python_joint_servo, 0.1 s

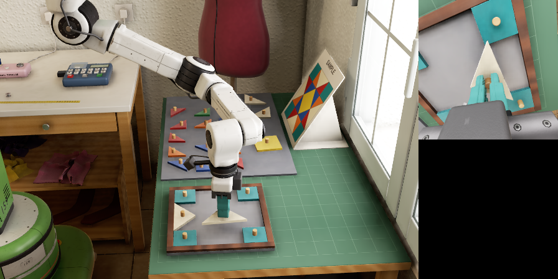R joints 6 65 81 70 -63 -91 -64, 719 -397 806, 0 1 -100, -18 -98 -1, 11. Torso joints 400. Base. Camera 652 -1467 1652, 3 86 -51, 100 -5 -3
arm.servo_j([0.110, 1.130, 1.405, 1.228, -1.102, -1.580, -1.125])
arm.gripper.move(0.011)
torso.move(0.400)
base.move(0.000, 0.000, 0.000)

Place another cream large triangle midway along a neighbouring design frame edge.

arm.servo_j([0.200, 1.130, 1.378, 1.143, -1.098, -1.553, -1.076])
arm.gripper.move(0.000)
